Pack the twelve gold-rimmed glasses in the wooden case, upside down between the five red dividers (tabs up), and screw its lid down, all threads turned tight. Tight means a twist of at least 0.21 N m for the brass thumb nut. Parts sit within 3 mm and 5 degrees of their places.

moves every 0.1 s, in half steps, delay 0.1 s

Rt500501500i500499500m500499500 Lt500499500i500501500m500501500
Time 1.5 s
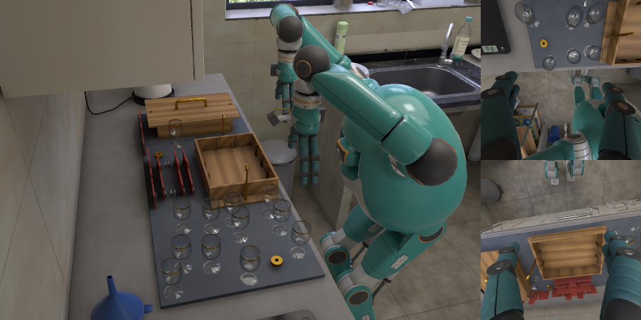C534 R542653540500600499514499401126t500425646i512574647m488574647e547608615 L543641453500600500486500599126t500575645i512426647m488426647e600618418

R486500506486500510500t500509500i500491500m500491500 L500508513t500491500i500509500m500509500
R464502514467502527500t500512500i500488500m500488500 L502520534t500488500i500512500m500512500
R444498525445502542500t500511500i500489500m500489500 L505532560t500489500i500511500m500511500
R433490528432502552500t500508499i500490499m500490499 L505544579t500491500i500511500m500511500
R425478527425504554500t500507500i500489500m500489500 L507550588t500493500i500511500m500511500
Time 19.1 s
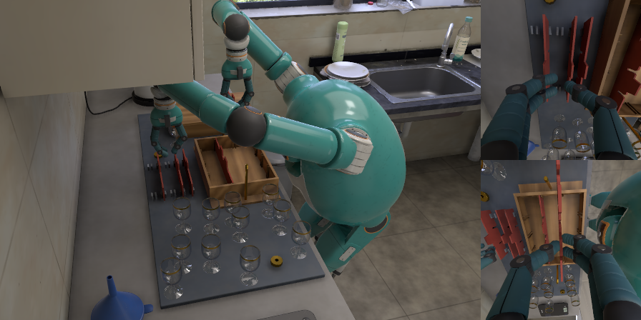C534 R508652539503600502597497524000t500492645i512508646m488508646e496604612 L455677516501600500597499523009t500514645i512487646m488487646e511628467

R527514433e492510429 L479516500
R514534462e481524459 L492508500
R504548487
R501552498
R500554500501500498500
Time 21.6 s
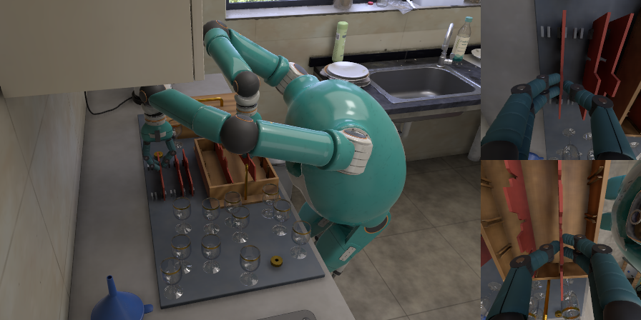C534 R515685523503600505596496526000t500492645i512508646m488508645e488616590 L449689516500600500597500523001t500511646i512492647m488492647e508635469

L500498500t500486494i500508496m500509496
L498484499i500508496
L498466499i500509496m500510496
L500450500
L500438500
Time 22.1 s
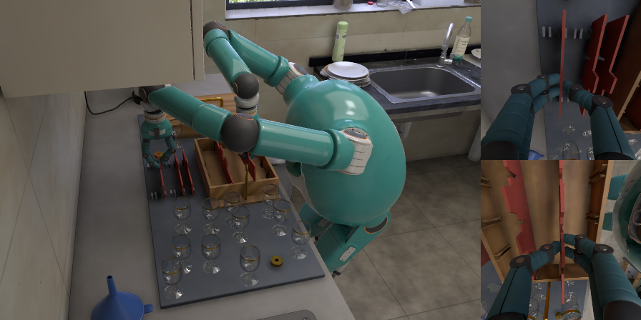C534 R515686523503600505597496526000t500494644i512510646m488509646e488616590 L449686516500600500597500523000t500509645i512493646m488493646e508634469

L498432499
L498432499
L500446500
L500464500
L498482499
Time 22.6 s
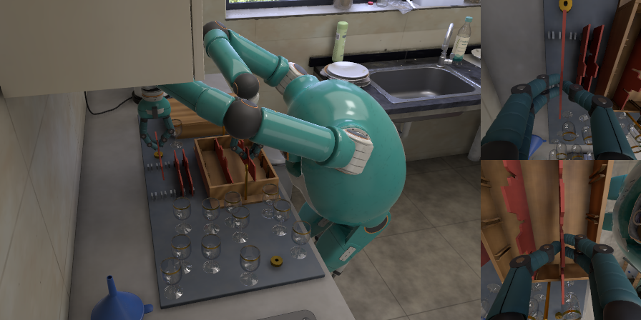C534 R515686523503600505597496526000t500494644i512510646m488509646e488616590 L450670516500600500597500523000t500509645i512493646m488493647e510627474

L498494499
hold
hold
R499502502e504494499
R499490502
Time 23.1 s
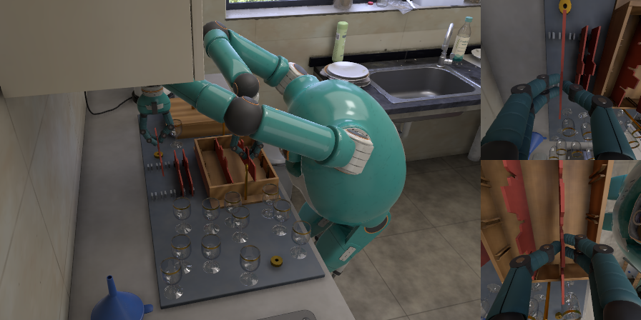C534 R515686523503600505596496526000t500494644i512510646m488509646e488616590 L449667516500600500597500522000t500509645i512493646m488493647e510626475

R500480500504498501500
R501470496508498502500
R504468493515498505500
R504470493522498505500
R502474494522498505500
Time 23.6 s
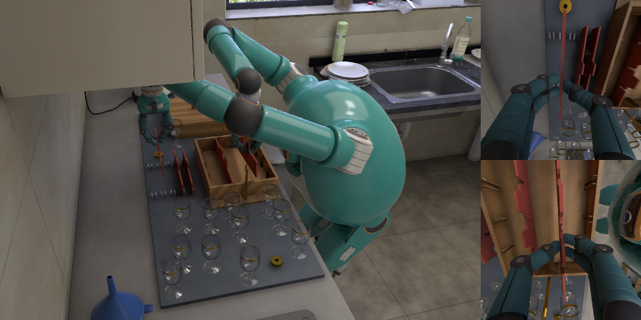C534 R515679522500599516596495527000t500493644i512510646m488509646e492612584 L449667516500600500597500523000t500509645i512493646m488493647e510626475

R501480498518498503500
R498492506
R497502511
R497506511
hold
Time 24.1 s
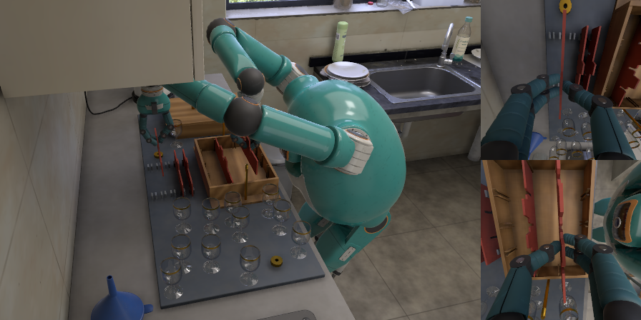C534 R515677524499597523596495528000t500493644i512510646m488509646e493611581 L449667516500600500597500523000t500509645i512493646m488493647e510626475

hold
hold
R501504498502502499500
R499510498502504499500
R498514499503504497500
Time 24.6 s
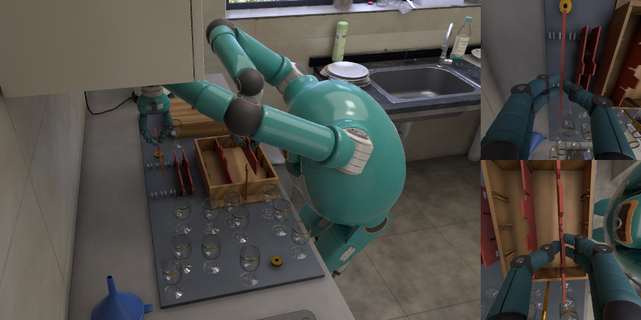C534 R515678524500597524596494526000t500493644i512510646m488509646e493612581 L449667516500600500597500523000t500509645i512493646m488493647e510626475

R498514499
R498514499502502499500
R500512500
R500512500
R500516500
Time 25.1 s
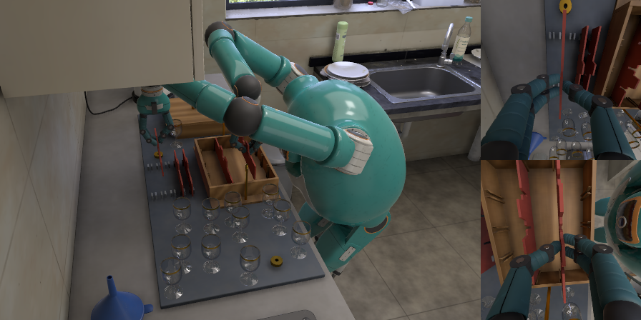C534 R514681524501597526597492524000t500493644i512510646m488509646e492613580 L449667516500600500597500523000t500509645i512493646m488493647e510626475

R500526500
R500538500
R500544500
R500542500
R500530500
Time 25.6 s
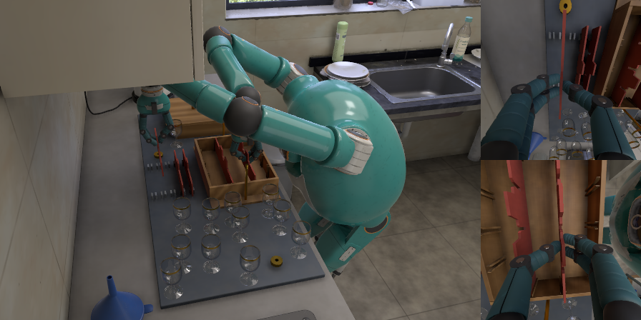C534 R514690524501597526597492524000t500493644i512509646m488509646e491617578 L449667516500600500597500523000t500509645i512493646m488493647e510626475

R500520500
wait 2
R500502500
hold
Rt500508497i500492498m500492497
Rt500503499i500497499m500497499
Rt500499500i500501500m500501500
Rt500498500i500502500m500502500
Rt500497500i500503500m500503500
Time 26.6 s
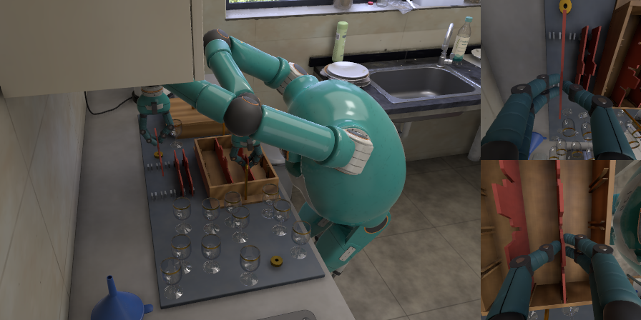C534 R514694523501597526597492524002t500492644i512511646m488511647e490619577 L449667516500600500597500523000t500509645i512493646m488493647e510626475

Rm500502500
hold
Rt500498500i500499500
R500496500t500497501i500499500
R500480500i500499500
R500460500t500498501i500501500 L502500501500498500500
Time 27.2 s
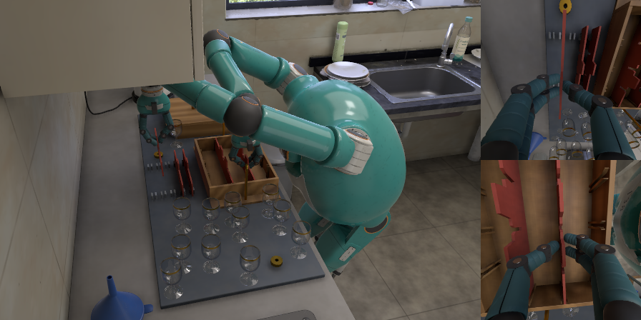C534 R514693524501597526597492525008t500488645i512512646m488512647e490618578 L449667516500600500597500523000t500509645i512493646m488493647e510626475

R500444500i500501500 L517500499500486500500
R500430500t500499500 L536502498500474500500e514482467
R500414500 L553502497500460500500
R501404504498498499500t500496500i500504500m500504500 L568502498500448500500
R493406523493486502500t500487500i500512500m500513500e518462543 L575502496500444500500
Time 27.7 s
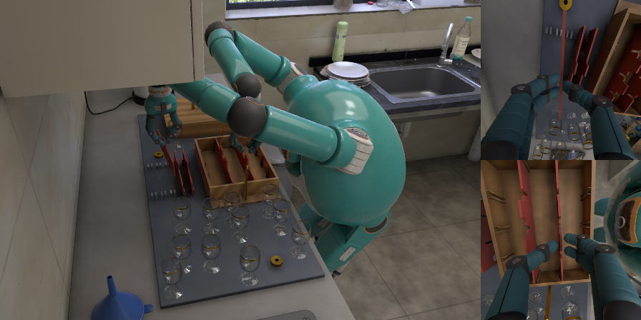C534 R514675524501597525597492525010t500486645i512513646m488512647e494610582 L458668516500600500590501544000t500509645i512493646m488493647e515622465

R485412543489474503500t500481500i500519500m500519500e510466570 L575500496500442500500
R478426566482462503500i500516500 L576500498501440498500
R474438580479454506500 L576500498502440499500
R467446586477450506500 L576502498502442501500e540472464
R468446584477448506500 L578500497500442500500
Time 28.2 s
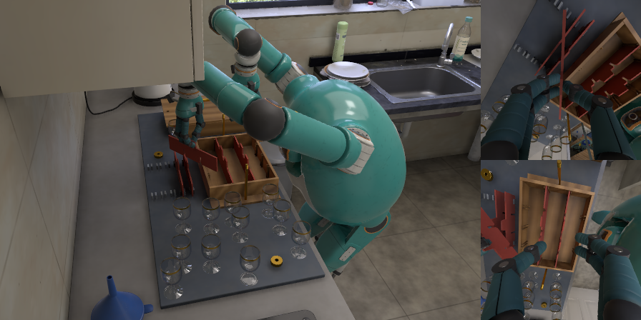C534 R509656536494599512587500550046t500468645i512531647m488530647e494606602 L476668515500600500559500581000t500509645i512493646m488493647e522617455

R468446584477450506500 L578500499499440498500
R470444585477450506500 L578500499499440498500
R468446584477450506500e524538614 L578498499498442499500
R468446584477448506500e531540605 L576500498496444501500
R468444584477448506500 L568506498494450498500e521488487
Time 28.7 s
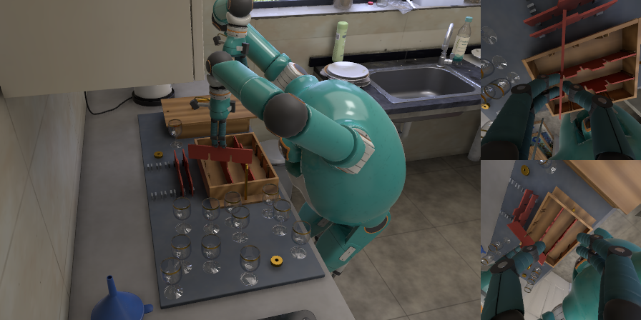C534 R500641558489598485555518582048t500467645i512532647m488532647e496614635 L498668514500600499508501600000t500509645i512493646m488493647e533610448

R468444584477450506500 L555510498496458499500e512496489
R464446583477450506500 L532522499498474499500e504502493
R464446583479450506500 L513526500e499504498
R467448580479452506500 L502518501501498498500
R472454571481456507500
